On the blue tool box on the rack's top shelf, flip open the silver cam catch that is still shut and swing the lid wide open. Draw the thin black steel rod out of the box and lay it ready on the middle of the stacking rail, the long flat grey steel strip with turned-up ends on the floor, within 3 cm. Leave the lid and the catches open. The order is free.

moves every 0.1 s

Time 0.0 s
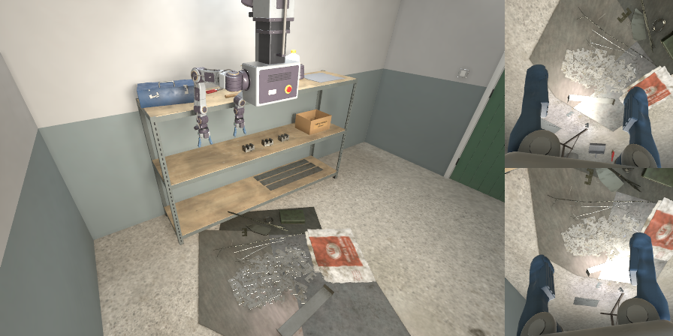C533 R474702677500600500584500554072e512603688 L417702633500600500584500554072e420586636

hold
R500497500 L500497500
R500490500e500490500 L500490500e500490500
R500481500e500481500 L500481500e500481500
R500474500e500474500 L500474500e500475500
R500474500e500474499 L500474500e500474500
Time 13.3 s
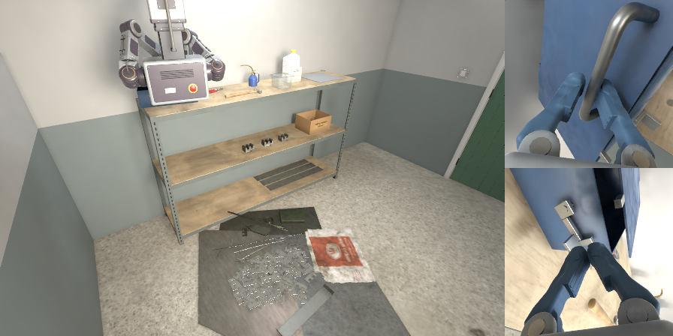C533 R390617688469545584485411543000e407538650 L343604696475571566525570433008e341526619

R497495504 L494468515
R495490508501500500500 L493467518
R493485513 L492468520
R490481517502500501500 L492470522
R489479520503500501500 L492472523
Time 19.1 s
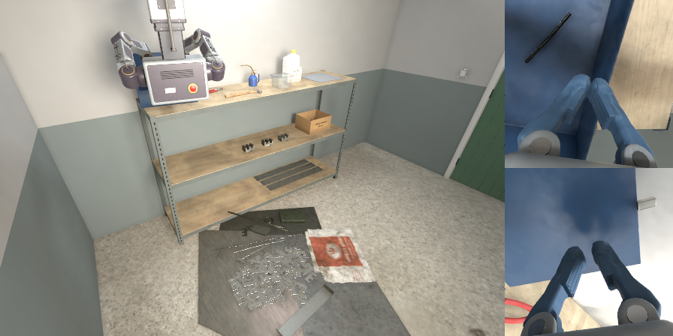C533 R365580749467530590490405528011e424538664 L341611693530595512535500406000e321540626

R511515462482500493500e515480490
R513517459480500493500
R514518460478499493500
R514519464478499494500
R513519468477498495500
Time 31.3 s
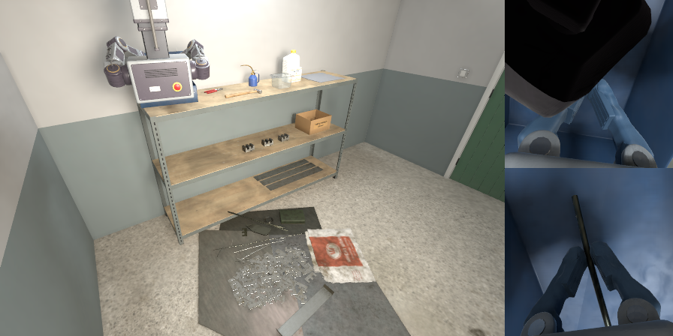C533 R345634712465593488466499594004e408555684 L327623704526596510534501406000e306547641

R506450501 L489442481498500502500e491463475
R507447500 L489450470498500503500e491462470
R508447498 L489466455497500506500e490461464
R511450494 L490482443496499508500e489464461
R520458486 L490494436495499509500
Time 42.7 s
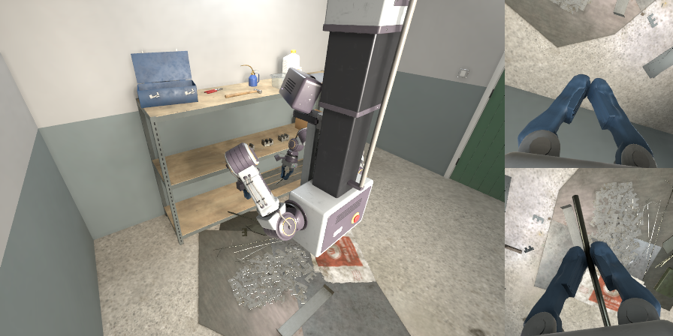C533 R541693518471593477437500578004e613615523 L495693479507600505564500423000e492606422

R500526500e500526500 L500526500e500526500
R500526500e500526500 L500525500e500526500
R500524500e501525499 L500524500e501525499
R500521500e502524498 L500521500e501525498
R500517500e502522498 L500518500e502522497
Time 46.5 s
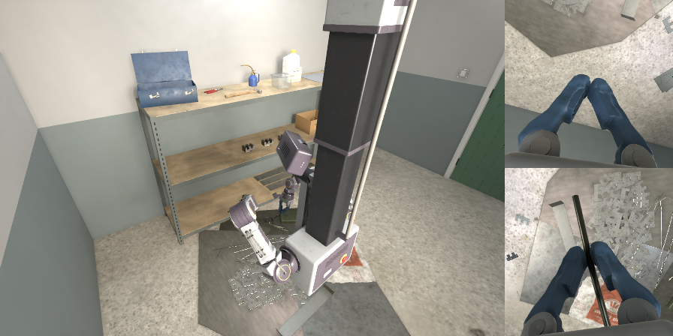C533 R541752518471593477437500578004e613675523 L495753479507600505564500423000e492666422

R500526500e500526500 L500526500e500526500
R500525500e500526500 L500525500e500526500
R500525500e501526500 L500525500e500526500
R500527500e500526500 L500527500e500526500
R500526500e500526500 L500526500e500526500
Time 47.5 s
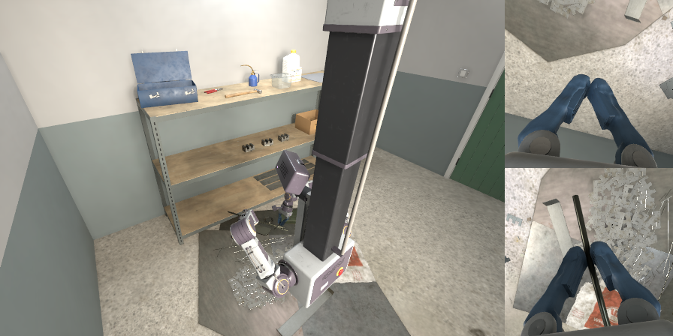C533 R541775518471593477437500578004e613697523 L495775479507600505564500423000e492688422

R500527500e500526500 L500527500e500526500
R500526500e500526500 L500526500e500526500
R500525500e500526500 L500526500e500526500
R500526500e500526500 L500526500e500526500
R500526500e500526500 L500526500e500526500
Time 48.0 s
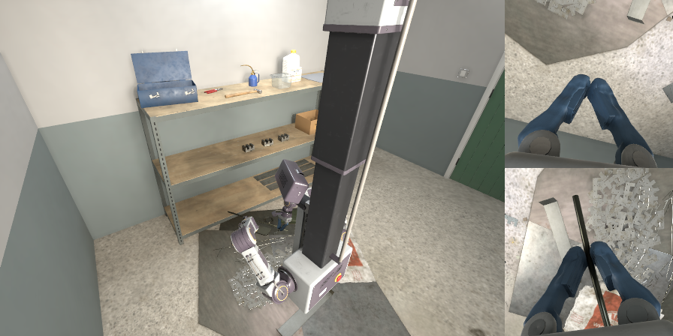C533 R541786518471593477437500578004e613709523 L495786479507600505564500423000e492699422

R500526500e500526500 L500526500e500526500
R500525500e501526500 L500525500e500526500
R500525500e501525499 L500525500e501526500
R500525500e501526499 L500525500e501526500
R500525500e501526499 L500525500e501526499
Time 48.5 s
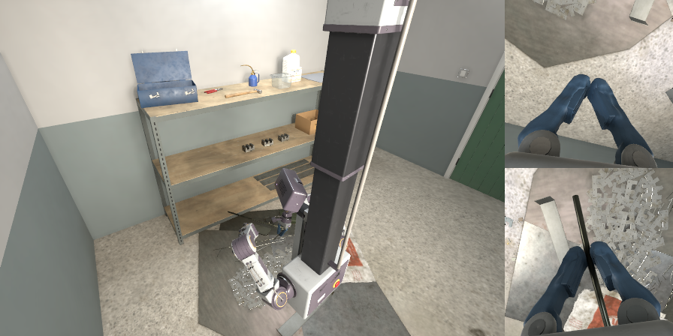C533 R541797518471593477437500578004e613720523 L495797479507600505564500423000e492710422

R500522500e502525499 L500522500e501525498
R500519500e502522498 L500519500e501523498
R500515500e501517499 L500514500e501517498
R500511500e500512499 L500511500e500512500
hold
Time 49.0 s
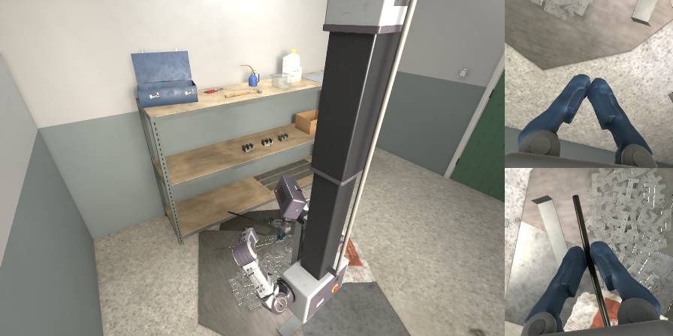C533 R541804518471593477437500578004e613729522 L495804479507600505564500423000e492719421

R500503501
hold
L500501500
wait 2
R504513500
R507527500
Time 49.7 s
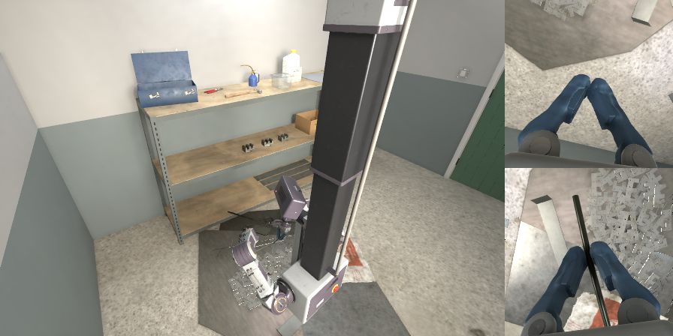C533 R541805518471593477437500578004e613729523 L495804479507600505564500423000e492720422

R512544500
R514554500
R517561500
R517563500
R518564500e492534520
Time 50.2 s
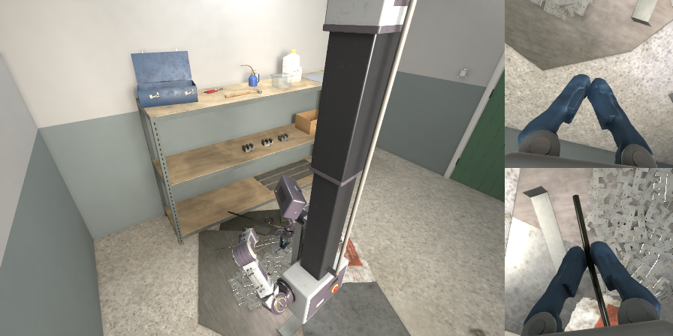C533 R547828518471593476437500578004e610738529 L495804479507600505564500423000e492720422

R518564500e492538520
R518564500
R518563499
R520563497
R520563494
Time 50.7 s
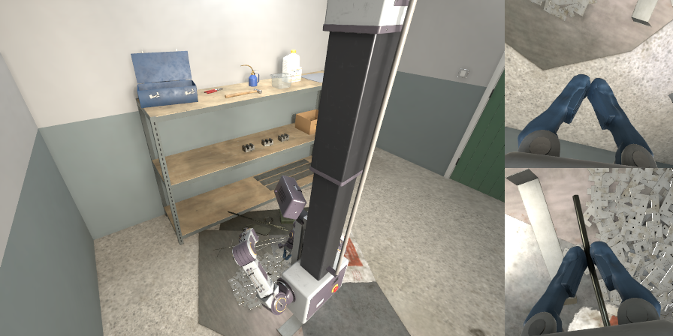C533 R554855518471593476437500578004e606755537 L495804479507600505564500423000e492720422

R522562491
R523561488
R524557485e499548503 Le500501500
R524554482e502546501
R524551479
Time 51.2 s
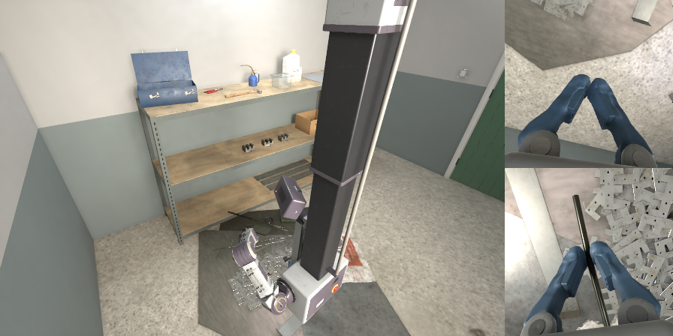C533 R564881513471593476437500578004e604775539 L495804479507600505564500423000e492720422

R525550476
R525548473
R526547472
R526545470
R527544469
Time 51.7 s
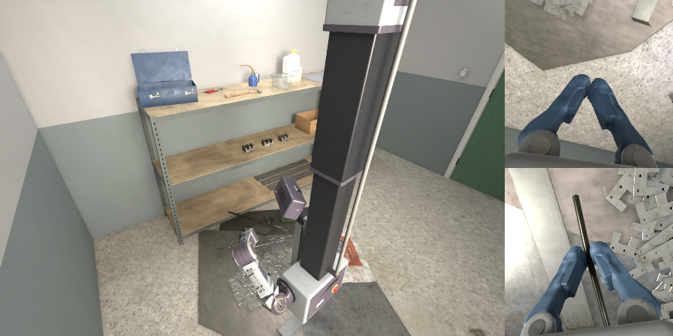C533 R575902502471593476437500578004e604795536 L495804479507600505564500423000e492720422

R527544468e507545480
R527544468
R527544468
R526542469
R523537472
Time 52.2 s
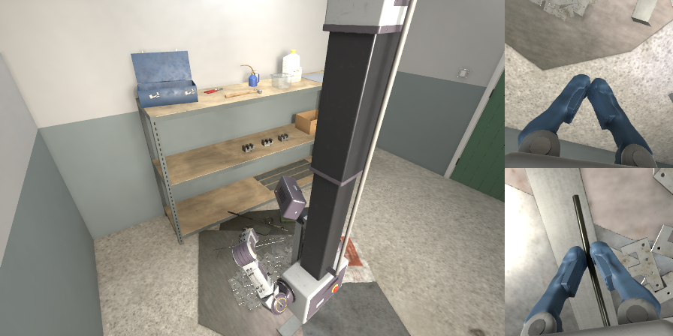C533 R586921488471593476437500578004e606814526 L495804479507600505564500423000e492720422

R518529477
R512518486
hold
hold
hold
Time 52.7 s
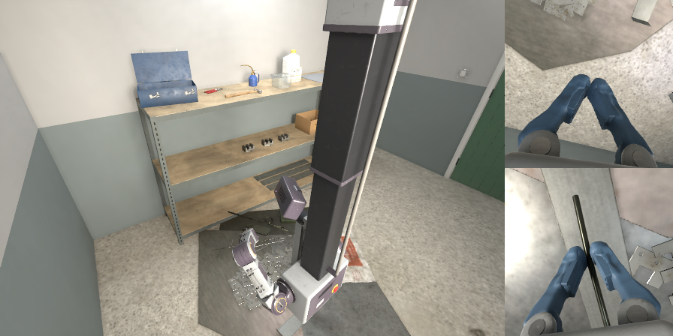C533 R591929482471593477437500578004e607822519 L495805479507600505564500423000e492720422

hold
R500507500
R501514500500499500500
R501522500
R502526499500498500500
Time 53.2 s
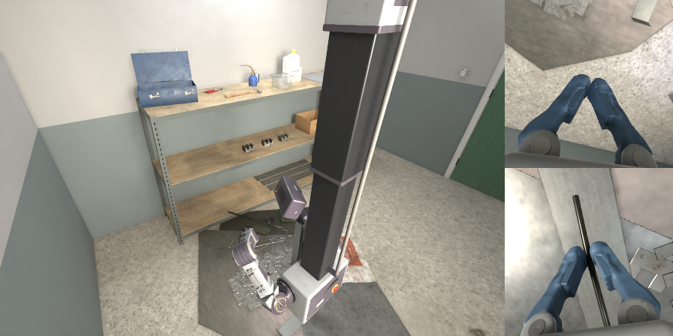C533 R591933482471593476437500577004e607824516 L495804479507600505564500423000e492720422

R501527499
R502525499
R501519500
R501513500
R500509501
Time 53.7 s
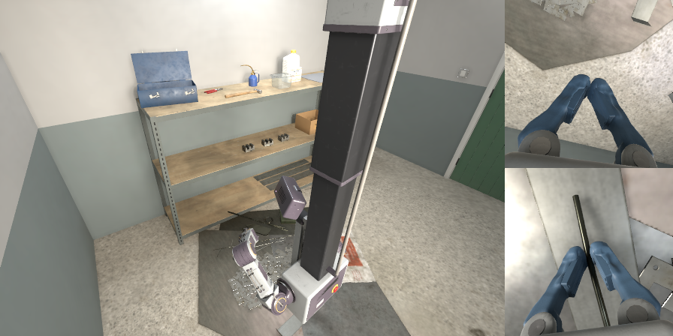C533 R592942482471593476436500576004e608832505 L495805479507600505564500423000e492720422

R500507501
R500506501
R500506500
hold
hold
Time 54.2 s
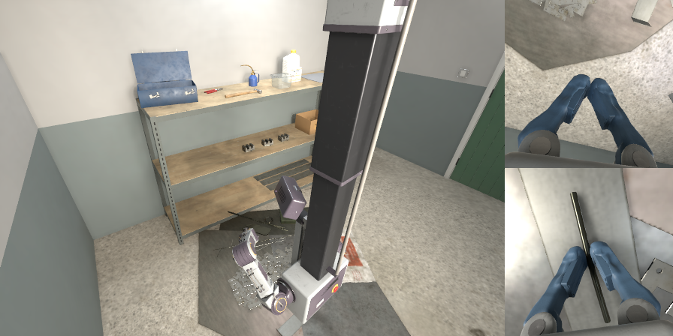C533 R592945482471593476436500576004e608834501 L495805479507600505564500423000e492720422

hold
hold
R500500500500500499514
R500500500500500499510
hold
hold
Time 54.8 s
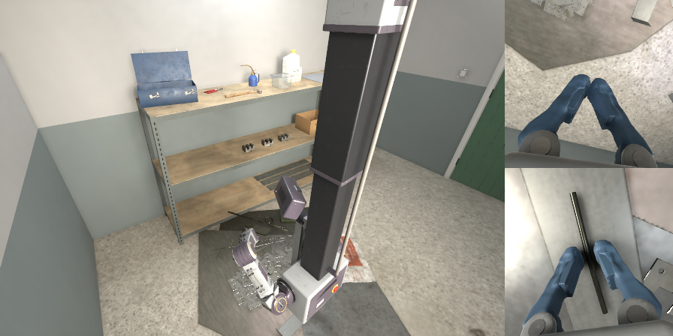C533 R592945482472593476436501576015e608833501 L495805479507600505564500423000e492720422

hold
hold
R498499501
R498494501
R498488501
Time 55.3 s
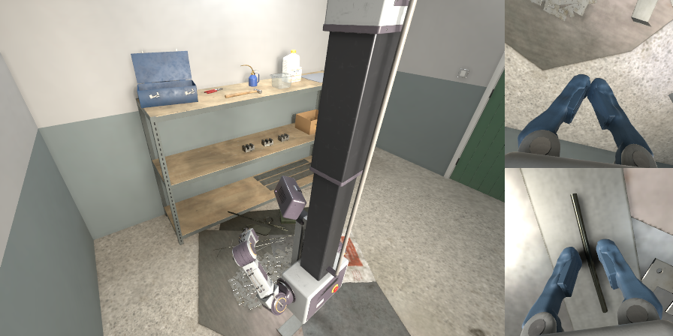C533 R592944482472593476436500577016e608833502 L495805479507600505564500423000e492720422

R499481501e501486526
R498475504500500500514e500481532
R495467508
R489460513
R485455516
